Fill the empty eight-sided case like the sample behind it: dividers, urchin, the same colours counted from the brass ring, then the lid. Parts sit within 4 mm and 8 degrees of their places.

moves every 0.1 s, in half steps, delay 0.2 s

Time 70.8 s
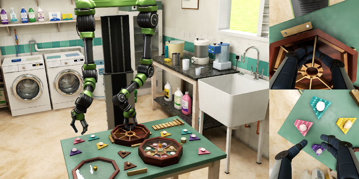C519 R401707648500600501592500461035t500473645i512525647m488525647e414637726 L483725686500600500600500497000t500508644i512493646m488492646e516637749

Lt500502500i500497500m500497500
Lt500503500i500496500m500496500
Li500496500m500496500
Lt500503500i500496500
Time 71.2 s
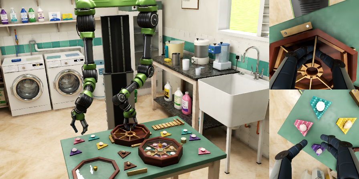C519 R401707648500600501592500461035t500473645i512525647m488525647e414637726 L483725686500600500600500497003t500511645i512491647m488491646e516637750

Lm500498500
Lt500502500
Lm500499500
L502490501
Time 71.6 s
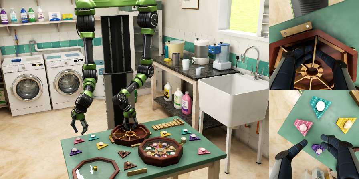C519 R401707648500600501592500461035t500473645i512525647m488525647e414637726 L483725686500600500600500497009t500514645i512487647m488487646e516637750

L502472501
L513454505t500498499i500502499m500502499
L531444511500496500500t500494498i500506498m500505498
L561450519500492500500t500498500i500502500m500501500
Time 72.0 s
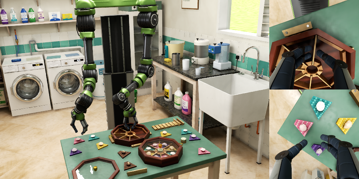C519 R401707648500600501592500461035t500473645i512525647m488525647e414637726 L483723686500600500600500498012t500515645i512486647m488486646e516637750

L591468526500488500500t500495498i500505499m500504499
L615488533500486500500t500503501i500498501m500498501
L626498534500484500500
L628500535500484500500m500498501
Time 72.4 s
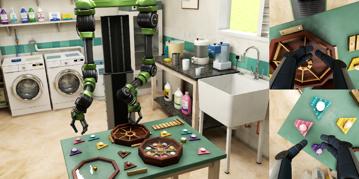C519 R401707648500600501592500461035t500473645i512525647m488525647e414637726 L492715688500600500600500501005t500511644i512490646m488489646e522638757

L628500535501484498500t500501501
L626500534501484498500
L626500534499484497500
L626500534498484499500
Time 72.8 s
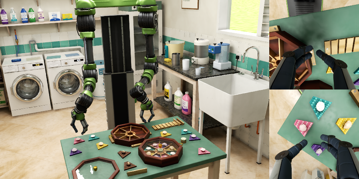C519 R401707648500600501592500461035t500473645i512525647m488525647e414637726 L516715695499600500599501512009t500514645i512488646m488487646e527637770

L627502537499484497500
L628502535499484497500
L626500534499484497500
L624500533499484497500
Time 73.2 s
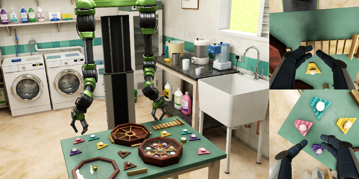C519 R401707648500600501592500461035t500473645i512525647m488525647e414637726 L538715701499600500598501521009t500514645i512488646m488487646e524635779

L622500532499484497500
L608506529499486497500
L588514524499488497500
L560520517
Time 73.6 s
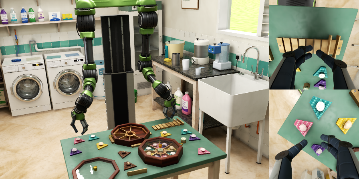C519 R401707648500600501592500461035t500473645i512525647m488525647e414637726 L559716706499600500595501530009t500514645i512488646m488487646e515635780

L533520510
L514516504
L503514502
hold
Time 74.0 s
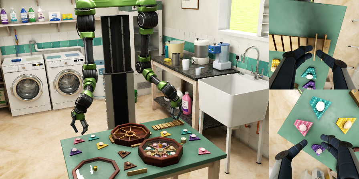C519 R401707648500600501592500461035t500473645i512525647m488525647e414637726 L569719709500600500594501534009t500514645i512488646m488487646e513635775

hold
hold
hold
L502514501
L502526501500498500500
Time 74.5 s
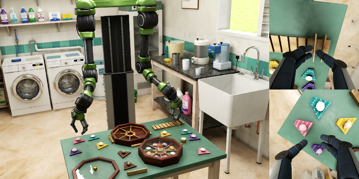C519 R401707648500600501592500461035t500473645i512525647m488525647e414637726 L569720709500600500594500534009t500514645i512488646m488487646e513636775

L502532501
L501528503t500496500i500504500m500504500
Lt500495500i500505500
Lt500495500i500505500m500505500
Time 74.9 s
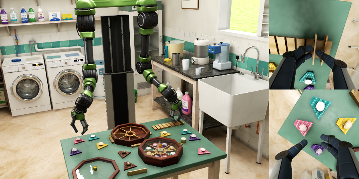C519 R401707648500600501592500461035t500473645i512525647m488525647e414637726 L569724709500600500594500535009t500514645i512488646m488487646e514636773

L499502502t500495500i500505500m500505500
Lt500500499i500501500m500502500
Lt500495497i500504498m500504498
L499504502t500489495i500508496m500508496
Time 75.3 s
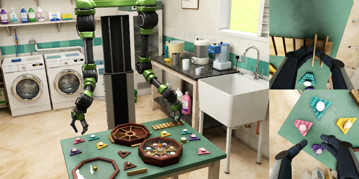C519 R401707648500600500592500461035t500473645i512525647m488525647e414637726 L569725709500600500594500535001t500510646i512492647m488491647e514636773

Lt500485493i500511495m500510495
L501498503
L501482503
L497460501500502500500
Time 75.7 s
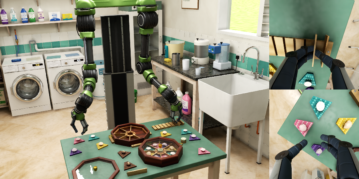C519 R401707648500600501592500461035t500473645i512525647m488525647e414637726 L569726709500600500594500535000t500509645i512493646m488492646e514636772

L487434495500510500500
L470422485500524500500
L439438466500550500500
L412466448500574500500
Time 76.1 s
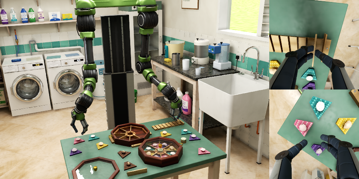C519 R401707648500600501592500461035t500473645i512525647m488525647e414637726 L569720709500600500594500534000t500508645i512493646m488492646e513636774

L393488437500590500500
L384496432499594502500
L383498431499596502500
L383498431499598502500
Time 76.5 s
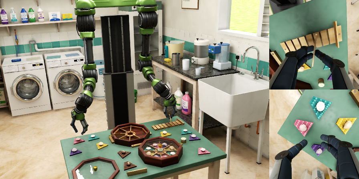C519 R401707648500600501592500461035t500473645i512525647m488525647e414637726 L556712701501600500600499498000t500508645i512493646m488492646e516634782

L383498431499598502500
L380498432499598502500
L380498432499598502500
L381498430499598502500
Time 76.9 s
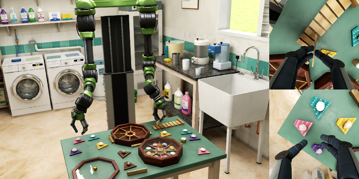C519 R401707648500600501592500461035t500473645i512525647m488525647e414637726 L534712687501600501579500438000t500508645i512493646m488492646e523634782

L384498432499596502500
L389498432498592503500
L403502443498580503500
L422506454498564503500
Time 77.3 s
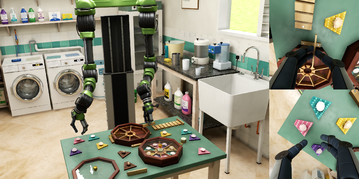C519 R401707648500600501592500461035t500473645i512525647m488525647e414637726 L516712677501600501539500408000t500508645i512493646m488492646e526636775

L450512471499540502500
L474516485499522502500
L491514495
L498510499
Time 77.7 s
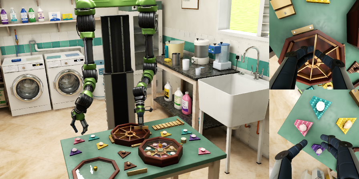C519 R401707648500600501592500461035t500473645i512525647m488525647e414637726 L501713668501600500498500400000t500508645i512493646m488492646e525637767

L502506501
hold
hold
hold
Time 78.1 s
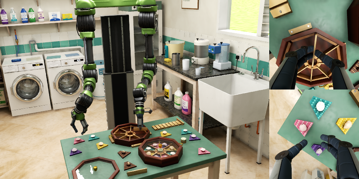C519 R401707648500600501592500461035t500473645i512525647m488525647e414637726 L501715667500600500496500400000t500508645i512493646m488492646e525637766

L500500504500498500500
L500502504500496500500t500488494i500511495m500511495
L500508504
L500516504
L501520503
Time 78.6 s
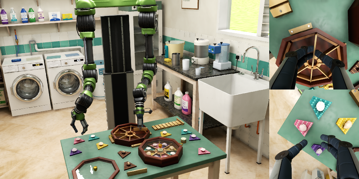C519 R401707648500600501592500461035t500473645i512525647m488525647e414637726 L501715668500600500497500400000t500508644i512493646m488492646e525637766

L503522502
L504526500
L503528502
L502532501
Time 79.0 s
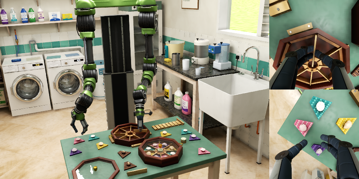C519 R401707648500600501592500461035t500473645i512525647m488525647e414637726 L501719668500600500497500400000t500508644i512493646m488492646e525637765

L500532500
L500524500
hold
hold
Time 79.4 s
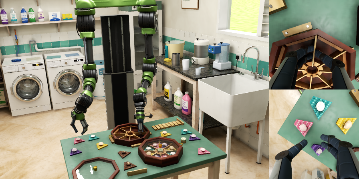C519 R401707648500600501592500461035t500473645i512525647m488525647e414637726 L501724668500600500497500400000t500508644i512493646m488492646e524638763

hold
Lt500491496i500508496m500508496
Lt500497499i500503499m500503499
Lt500501500i500499500m500499500
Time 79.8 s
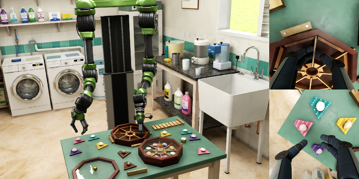C519 R401707648500600501592500461035t500473645i512525647m488525647e414637726 L501725668500600500497500400000t500508644i512493646m488493646e524638762

Lt500502500i500498500m500498500
Lt500503500i500497500m500497500
Lt500503500i500496500m500496500
hold
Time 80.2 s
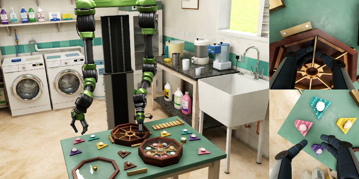C519 R401707648500600501592500461035t500473645i512525647m488525647e414637726 L501725668500600500497500400003t500511645i512491646m488491646e524638762

Lt500502500i500497500m500497500
L499496502t500502500i500498500
L499480502i500498500
L502462504500498500500i500499500
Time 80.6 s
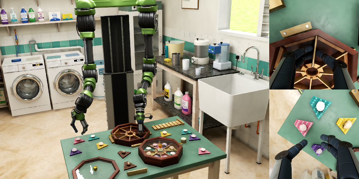C519 R401707648500600501592500461035t500473645i512525647m488525647e414637726 L501725668500600500497500400009t500513645i512487646m488487646e524638762

L518448513500488500500t500497499i500503499m500503499
L538444522500472500500t500499500i500501500m500501500
L567458539500450500500t500497499i500503499m500503499
L590476553500432500500t500492497i500507498m500507498
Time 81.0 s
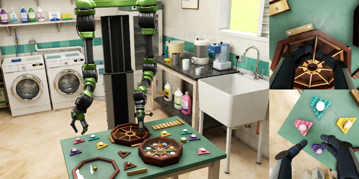C519 R401707648500600501592500461035t500473645i512525647m488525647e414637726 L502719668500600500501500400009t500513644i512487646m488487646e524637765

L606494564500422500500t500499500i500501500m500501500
L611500568500418500500t500496499i500503499m500503499
L613502569501416498500t500505503i500496502m500496502
L612500566501416498500
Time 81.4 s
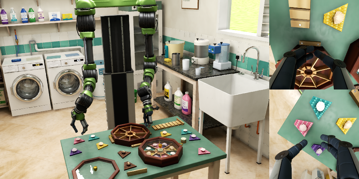C519 R401707648500600501592500461035t500473645i512525647m488525647e414637726 L517715677499600500539500408001t500509643i512491645m488491645e526636774

L612500566501414498500
L612500566501414498500
L614500567501416498500t500501500
L613502569501416498500
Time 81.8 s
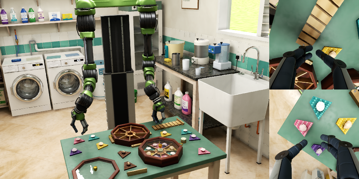C519 R401707648500600501592500461035t500473645i512525647m488525647e414637726 L534715687499600500574501433008t500513646i512488647m488488647e523634782

L613502569501416498500
L612502566501416498500
L609502564502418497500
L603502561502422497500
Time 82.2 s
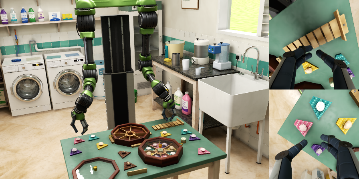C519 R401707648500600501592500461035t500473645i512525647m488525647e414637726 L555716700499600499598501483009t500514646i512488647m488488647e516634783

L584510551501436498500
L566516538501452498500
L539522525503472499500
L519520511501486498500
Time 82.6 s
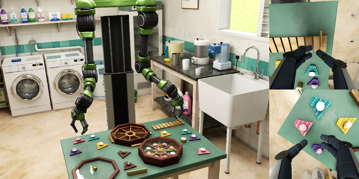C519 R401707648500600501592500461035t500473645i512525647m488525647e414637726 L570716708500600499598501522009t500514646i512488647m488488647e511635776

L506516506
L502510501
L500506500500500500500
hold
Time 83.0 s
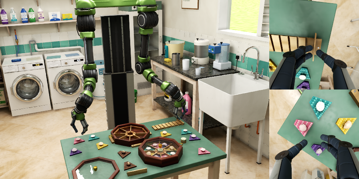C519 R401707648500600501592500461035t500473645i512525647m488525647e414637726 L575720711500600500594500534009t500514646i512488647m488488647e512636772

L499500502
hold
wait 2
L499512502
L499524502
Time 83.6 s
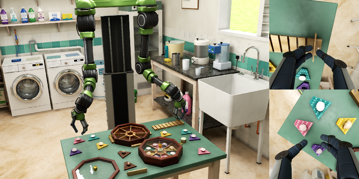C519 R401707648500600501592500461035t500473645i512525647m488525647e414637726 L575720711500600500594500534009t500514646i512488647m488488647e512636772

L499530502
L499526502t500495500i500505500m500504500
Lm500505500
Lt500495500i500506500m500506500
